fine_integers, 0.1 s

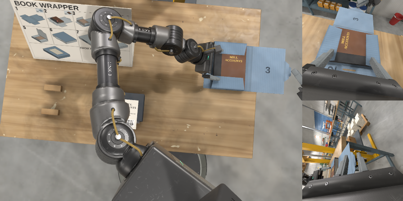R 704 -139 20, 45 81 -37, 34 -54 -77, 26. L 531 142 43, 35 -62 -70, -87 -49 0, 110. Base. Camera 169 208 1270, 6 5 -100, 60 -80 0
70364,-13910,1964,-20158,-908,-7157,2600,53140,14177,4332,22354,-13031,9328,11000,0,0,0

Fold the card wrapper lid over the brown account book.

70025,-12930,1148,-20191,-1051,-7159,0,53179,14163,4135,22382,-13028,9276,11000,4,0,1
